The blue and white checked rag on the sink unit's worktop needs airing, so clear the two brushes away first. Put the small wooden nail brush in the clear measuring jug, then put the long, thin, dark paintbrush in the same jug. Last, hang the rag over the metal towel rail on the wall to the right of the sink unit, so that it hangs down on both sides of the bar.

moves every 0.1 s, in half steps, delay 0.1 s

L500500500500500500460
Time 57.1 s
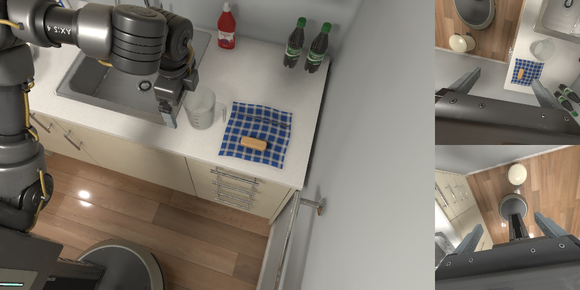C564 R444658222500600500470500405110e387580179 L476654351500600500531500595110e412587350

L509518502500500497460
L520546507498500493460
R500500500 L535578514496500489468
L547600519495500488500
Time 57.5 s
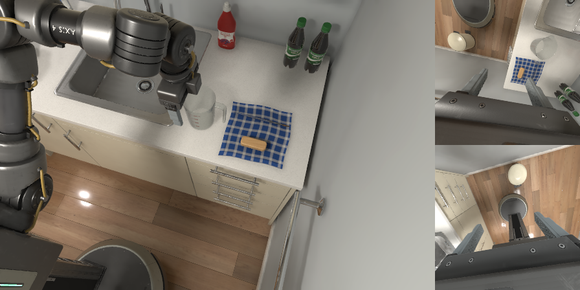C564 R444658221500600500470500405110e387580179 L479659351503600500531499595075e412590354

L551608520495500485500
L552612519495498485500
L551610517496498483500
L551608517496500483500
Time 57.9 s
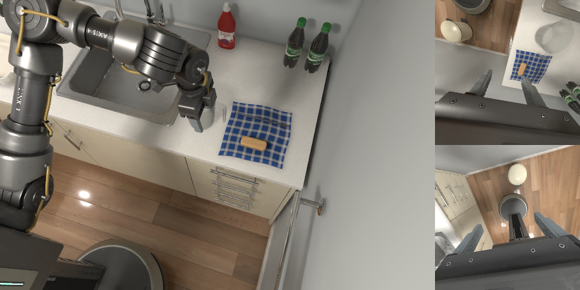C564 R444658222500600500470500405110e387580179 L489680355512599496530500595064e417603368

L550606519496500483500
L549606523495500485500
L548604528496498486500
L546604532496498486500
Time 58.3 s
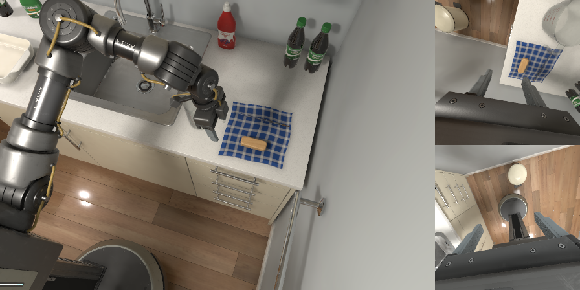C564 R444658221500600500470500405110e387580179 L498701359522597493530501595064e423619377

L545600533498500487500
L544596535498500487500
L541594538499500489500
L541592541498500490500
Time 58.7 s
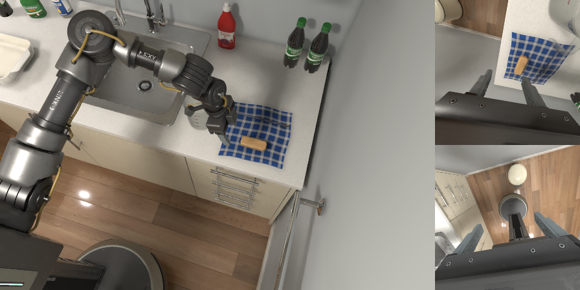C564 R444658222500600500470500405110e387580179 L507721365529595490529501596064e428633382

L539588544499500492500
L538586548499500492500
L532574546
L524560539500500494500
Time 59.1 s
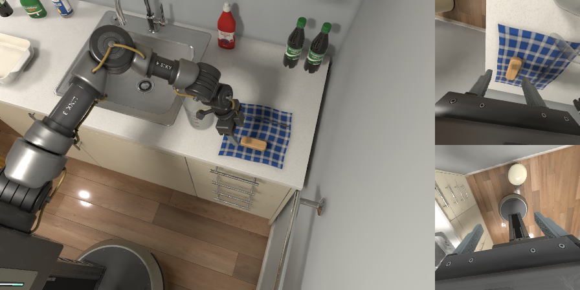C564 R444658222500600500470500405110e387580179 L515738373534593489529500596064e433644383

L516538527
hold
L503502503
hold
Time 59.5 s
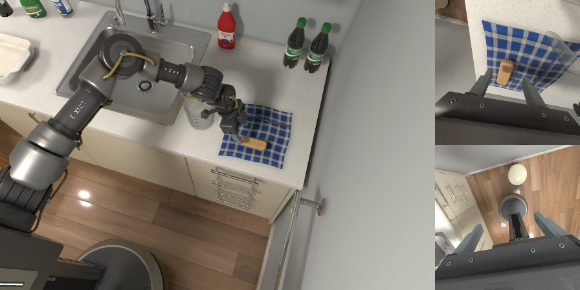C564 R444658222500600500470500405110e387580179 L517745378536593489529500596064e437649382

hold
hold
L500502500
L503518497
L507536495
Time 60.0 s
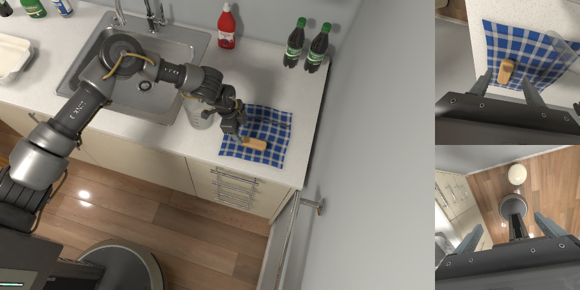C564 R444658222500600500470500405110e387580179 L518745378536593489529500596064e437649382

L508548494
L510550495
L510546495
L507540495500502500500
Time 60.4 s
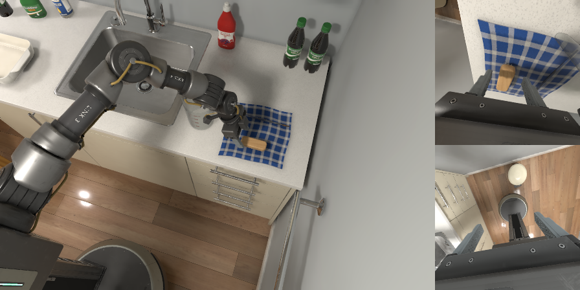C564 R444658222500600500470500405110e387580179 L519753377536593489529500596064e442652379

L504524495
hold
L500500500
L500498500500500500460
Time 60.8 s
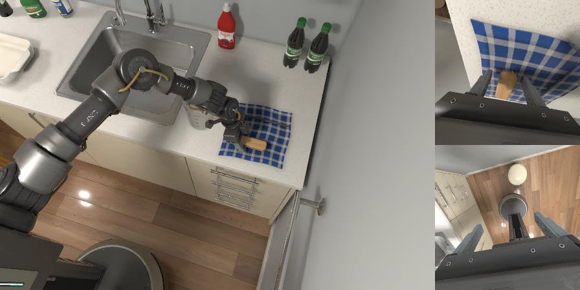C564 R444658222500600500470500405110e387580179 L520758376536593489530500595064e445655377

L500500500500500500460
L500500500500500500460
L500500500500500500460
L500498500500500500460
L500498500500500500490
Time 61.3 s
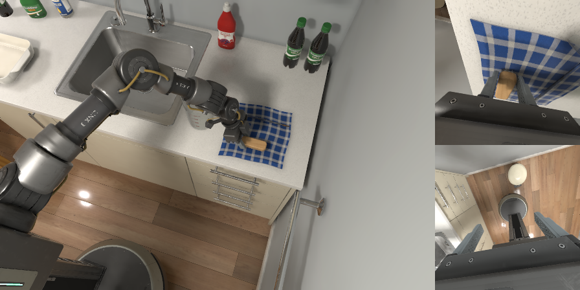C564 R444658222500600500470500405110e387580179 L520759376536593489530500595036e445655377

L498498499500500500490
L498500499500500500490
hold
hold
L500498500
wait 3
L499470502502500501500
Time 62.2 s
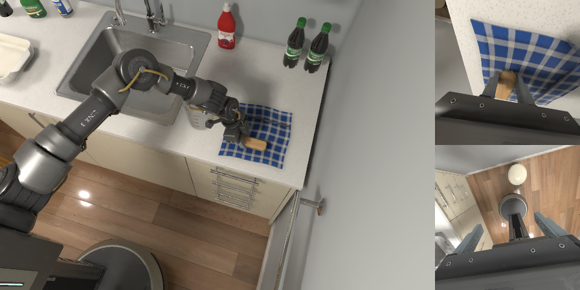C564 R444658222500600500470500405110e387580179 L520758376535593489530500595035e445655377

L495438503503500505500
L488408505505504515500
L477396509508508525500
L473386513511508530500
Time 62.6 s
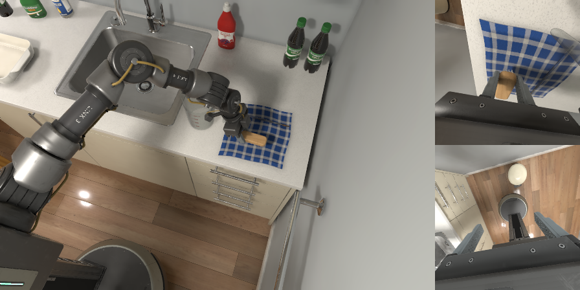C564 R444658222500600500470500405110e387580179 L519746377530595490532500595035e443649378

L470386516511510533500
L465390520514510536500
L457398526514510539500
L447410531516510537500
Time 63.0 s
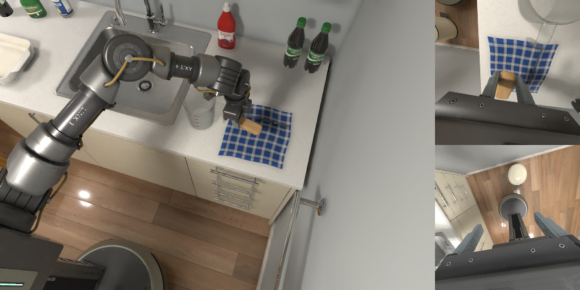C564 R444658222500600500470500405110e387580179 L512725381508600497538500593035e447634369

L439422537516510537500
L432438542517510536500
L427448548518510537500e532472438
L419460554518512537500e527480447
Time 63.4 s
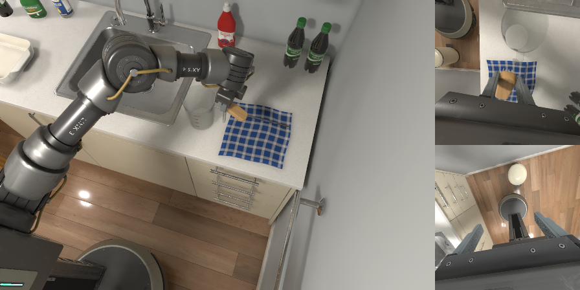C564 R444658221500600500470500405110e387580179 L501711389485599508544500590035e453624357

L414470558518512537500
L410482559520510535500
L411490561520510533500
L425494551516508527500
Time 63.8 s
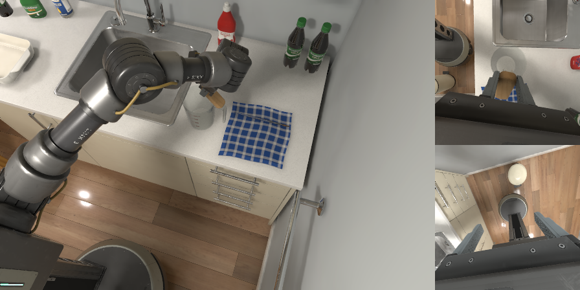C564 R444658221500600500470500405110e387580179 L484706400463591522550500586035e457621349

L443496538511506520500
L469496521
L489498507503502505500
hold
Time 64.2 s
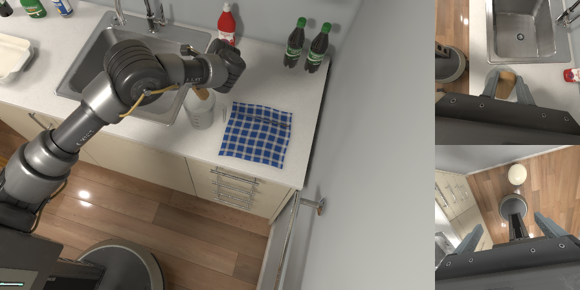C564 R444658222500600500470500405110e387580179 L475705407454584529553500584035e458622348

hold
hold
L500524500
L500550500
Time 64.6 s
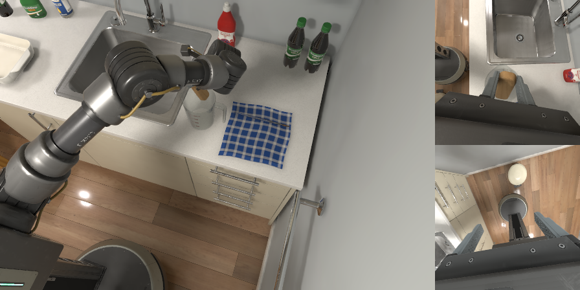C564 R444658222500600500470500405110e387580179 L475706407454584530554500584035e458622348

L500570500
L502576501
L502578501
L500576500
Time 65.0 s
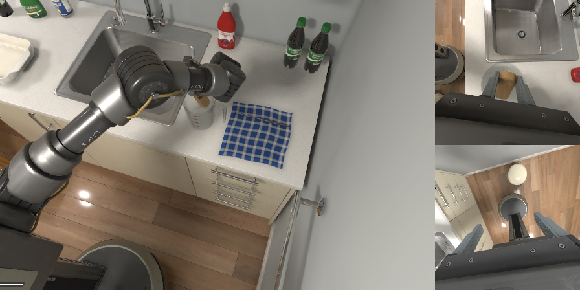C564 R444658222500600500470500405110e387580179 L475719407454583529554500584035e460629351

L500574500
L500570500
L500558500
L500544500
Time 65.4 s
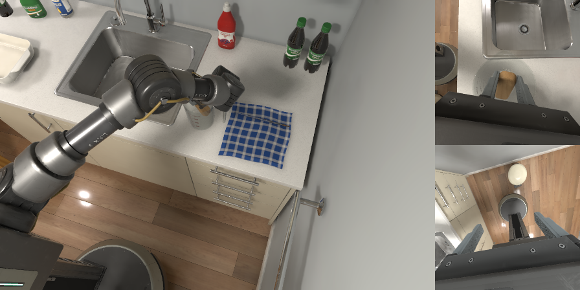C564 R444658222500600500470500405110e387580179 L475733407454583529554500584035e462638354

L501534498
L500530497
L498518499
L500508500498500499515
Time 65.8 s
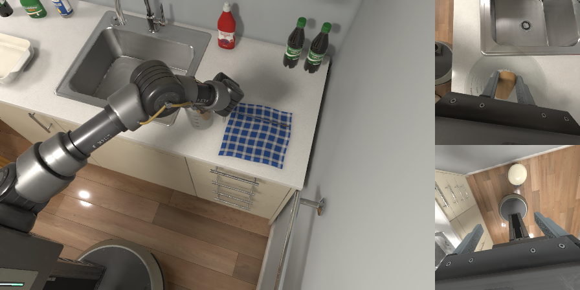C564 R444658222500600500470500405110e387580179 L475740407454584529554500584035e463644355

hold
hold
hold
hold
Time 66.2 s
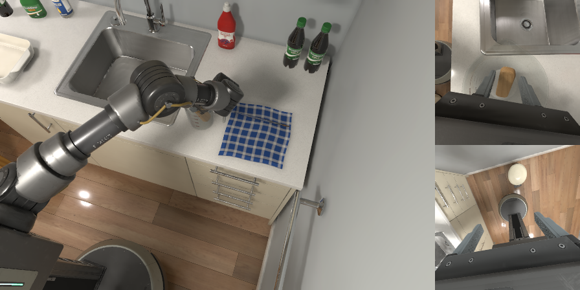C564 R444658222500600500470500405110e387580179 L475741407454584529554500584050e463645355

hold
hold
hold
hold
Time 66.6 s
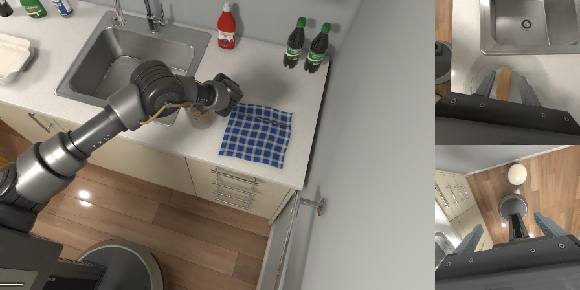C564 R444658222500600500470500405110e387580179 L475741407454584529554500584050e463645355

hold
L500470500500498497500
L501442498498498493500
L505418497495496490500
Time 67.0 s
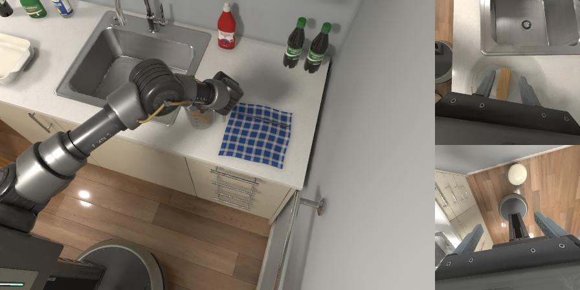C564 R444658222500600500470500405110e387580179 L476738407455585529553500585050e463643355

L508410497492494488500
L530410496489492482500
L554418496487490475500
L578436495485488471500
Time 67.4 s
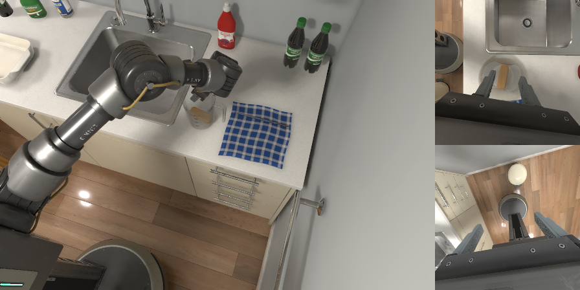C564 R444658221500600500470500405110e387580179 L479721406463590522550500587050e456631357

L592452497485488469468
L599464498483488467500
L600466497485488466500
L602470498485486466500
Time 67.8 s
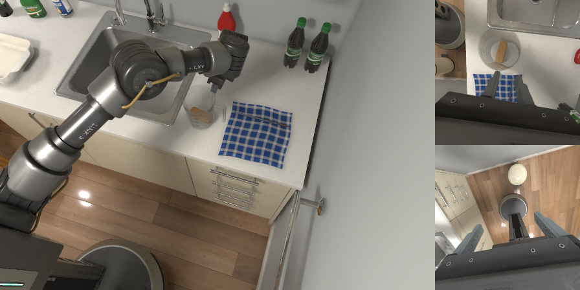C564 R444658222500600500470500405110e387580179 L497712406481598509542500591026e456630357

L605474498486486464500e515540505
L608480500487486466500e517550504
L606486499489488467500e515552507
L589494500491490471500e511552509
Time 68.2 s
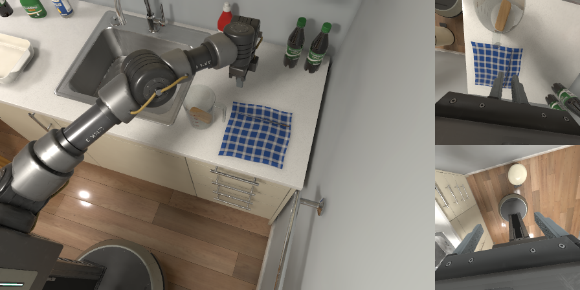C564 R444658222500600500470500405110e387580179 L517706405504600499534500594018e459638358

L569500499493492478500e506546508
L540502500496496486500
hold
hold
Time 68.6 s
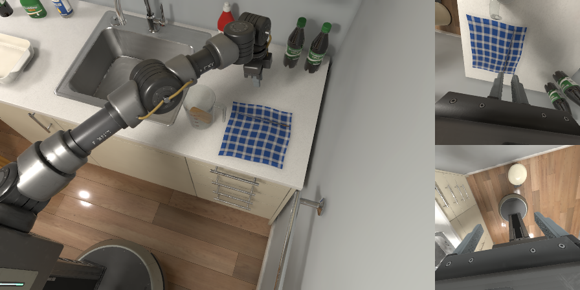C564 R444658222500600500470500405110e387580179 L529706405516599495530500595018e461647359

L500498500
hold
hold
hold
R500502500 L500504500
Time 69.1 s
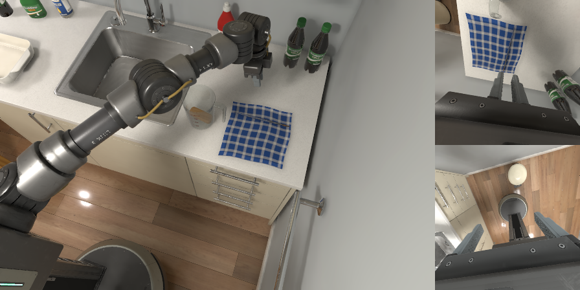C564 R444658222500600500470500405110e387580179 L529706405517599495530500595018e461647359

R498510499e500510500 L498510499e500510500
R498522499e500524500 L498522499e500522500
R498536499e500538500 L501536498e500536500
R500548500e501544498 L501546498e500544500
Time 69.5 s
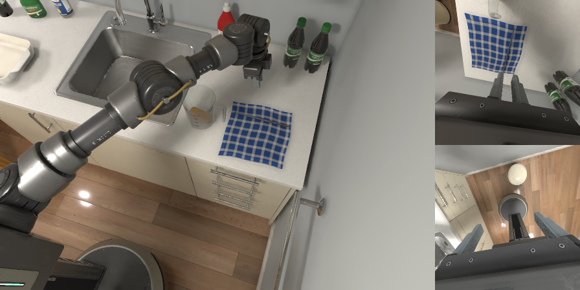C564 R444660222500600500470500405110e387582179 L529708405517598495530500595018e461649359

R500558500e505548497 L500556500e499548502
R500556500e504548498 L500556500e499548502
R500550500e503548500 L500552500e500548500
R498544499e500546500 L498544499e500546500
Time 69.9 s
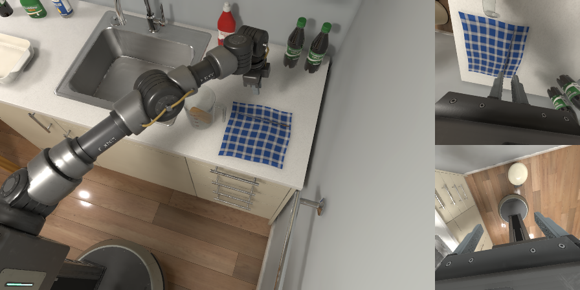C564 R444670222500600500470500405110e388591178 L529719405516599495530500595018e461658359

R498546499e500546500 L498544499e500546500
R498544499e497546500 L500542500e500546500
R501544498e499546502 L500544500e500546500
R500544500e500546500 L500544500e500546500
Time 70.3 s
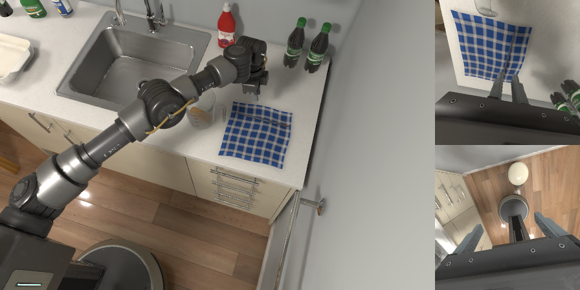C564 R444679222500600500470500405110e388600178 L529728405517599495530500595018e461668359

R500546500e500546500 L498546499e500546500
R498546499e500546500 L498546499e500546500
R498544499e499546502 L500544500e500546500
R498544499e500546500 L500542500e500546500
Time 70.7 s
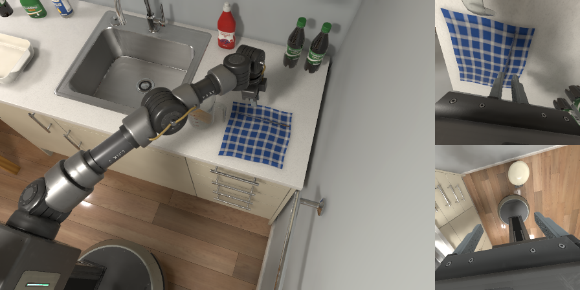C564 R444688222500600500470500405110e388609179 L529737405517599495530500595018e461676359

R500546500e500546500 L500544500e500546500
R500546500e500546500 L498544499e500546500
R500544500e499546502 L500544500e500546500
R498536499e496544502 L501536498e501544498
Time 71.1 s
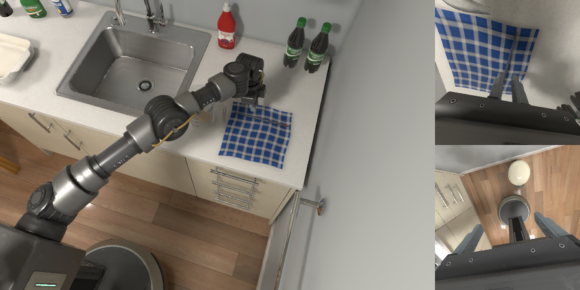C564 R444697222500600500470500405110e388618179 L529746405517599495530500595018e461685359

R498526499e493536502 L500526500e501536498
L498512499e501520498
R500504500
hold
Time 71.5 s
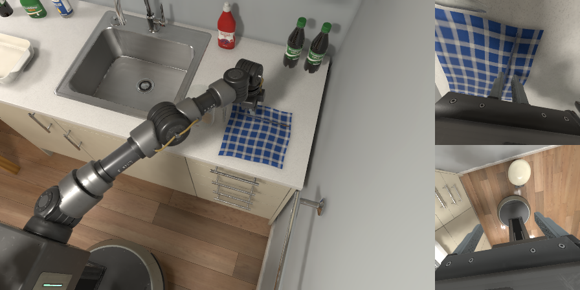C564 R444703222500600500470500405110e387625179 L529751405517599495530500595018e461693359

hold
hold
hold
L500520500
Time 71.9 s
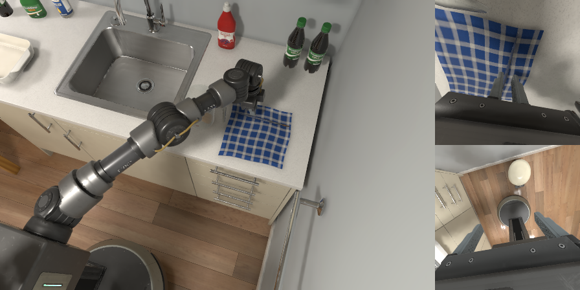C564 R444703222500600500470500405110e387624179 L529751405517599495530500595018e461692359

L497540500e494502510
L497550500e491502513
L499546502e492506512
L500536500e498512509
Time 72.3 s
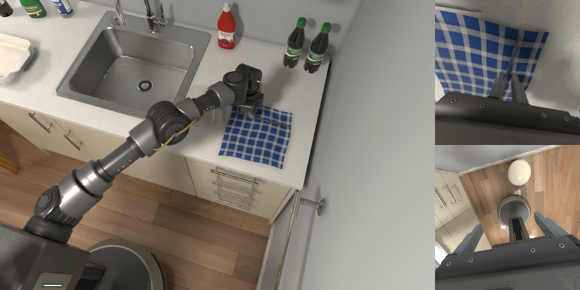C564 R444703222500600500470500405110e387624179 L529758405516599495530500595018e460693360

L500528500e498510506
hold
hold
L500500500
